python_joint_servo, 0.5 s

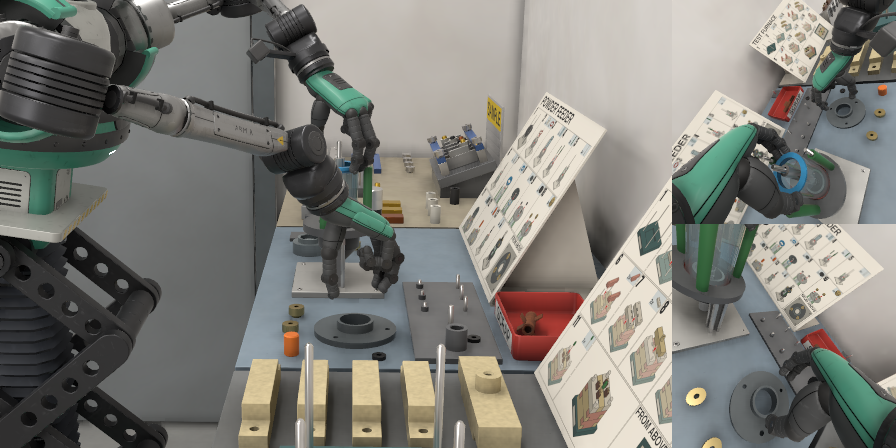R joints 108 68 -118 120 64 -39 34, 482 -193 69, -1 0 -100, 87 49 -1, 56, tips 15 12 124, 24 83 125, 6 83 125, -10 40 66, -22 39 59. L joints 122 42 -109 121 74 -53 51, 460 19 196, 2 2 -100, -80 60 0, 52, tips 15 -10 124, 23 -77 125, 6 -77 125, -10 -43 56, -22 -42 51. Torso joints 225. Base. Camera 455 -1383 475, 0 97 -26, 100 0 1
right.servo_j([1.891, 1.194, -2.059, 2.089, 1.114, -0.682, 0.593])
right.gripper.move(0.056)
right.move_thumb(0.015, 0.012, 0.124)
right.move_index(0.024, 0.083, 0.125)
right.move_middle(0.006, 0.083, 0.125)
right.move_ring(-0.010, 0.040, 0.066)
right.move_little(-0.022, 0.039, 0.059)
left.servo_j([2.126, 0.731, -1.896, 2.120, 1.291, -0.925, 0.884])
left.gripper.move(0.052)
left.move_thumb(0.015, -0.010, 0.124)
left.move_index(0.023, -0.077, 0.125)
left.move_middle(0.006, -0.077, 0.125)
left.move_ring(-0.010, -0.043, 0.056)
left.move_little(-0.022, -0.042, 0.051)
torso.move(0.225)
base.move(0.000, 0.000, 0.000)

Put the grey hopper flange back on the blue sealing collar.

right.gripper.move(0.058)
right.move_thumb(0.015, 0.011, 0.124)
right.move_little(-0.021, 0.039, 0.059)
left.servo_j([2.118, 0.729, -1.901, 2.121, 1.277, -0.921, 0.891])
left.gripper.move(0.037)
left.move_thumb(0.016, -0.020, 0.124)
left.move_index(0.023, -0.073, 0.125)
left.move_middle(0.006, -0.073, 0.124)
left.move_little(-0.021, -0.041, 0.051)
